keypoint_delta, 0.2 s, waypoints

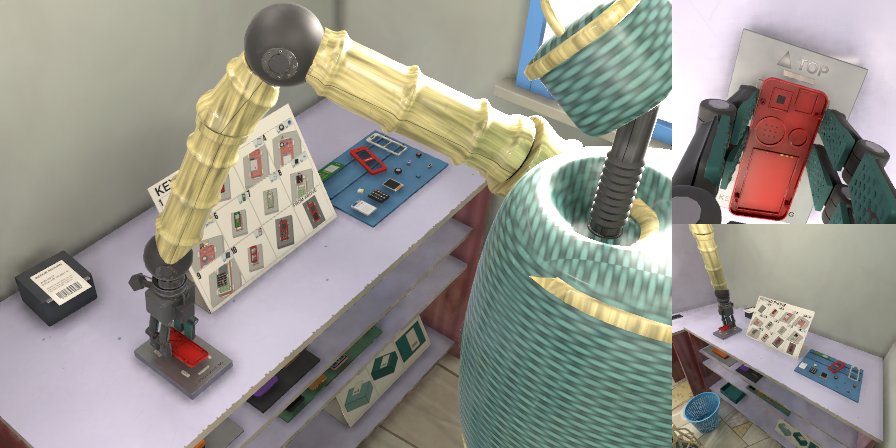R -309 1199 1055, -10 99 6, 63 1 78, 49. Camera 1264, 1 65 76, 100 -1 0

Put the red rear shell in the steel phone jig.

R500500503504500501497500495
